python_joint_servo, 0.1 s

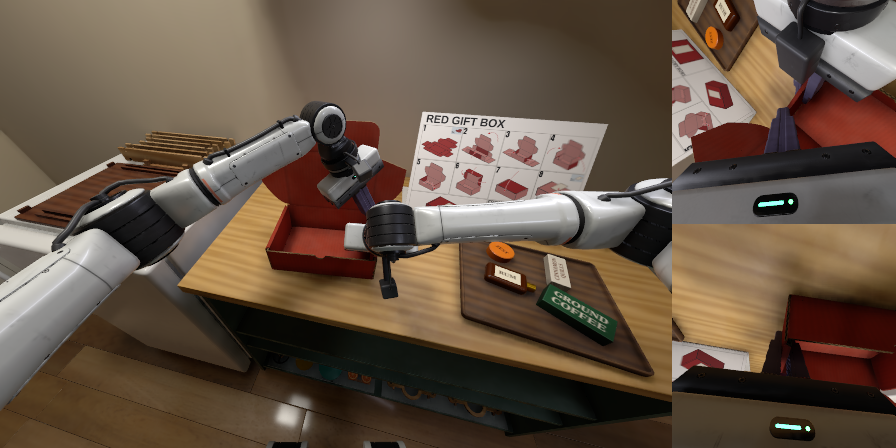R joints 86 28 -98 114 -132 86 -83, 515 -92 32, 57 -7 -82, 12 99 0, 9. L joints 79 6 -68 68 81 -80 93, 553 -91 94, 9 -44 -90, -56 72 -41, 0. Torso joints 283. Base. Head 0 43. Camera 152 0 457, 73 0 -69, 0 -100 0
right.servo_j([1.506, 0.489, -1.713, 1.992, -2.302, 1.499, -1.440])
right.gripper.move(0.009)
left.servo_j([1.378, 0.108, -1.185, 1.184, 1.413, -1.396, 1.617])
left.gripper.move(0.000)
torso.move(0.283)
base.move(0.000, 0.000, 0.000)
head.move(-0.001, 0.759)

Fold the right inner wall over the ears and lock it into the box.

right.servo_j([1.504, 0.486, -1.716, 1.988, -2.307, 1.499, -1.439])
right.gripper.move(0.005)
left.servo_j([1.360, 0.106, -1.195, 1.176, 1.401, -1.383, 1.608])
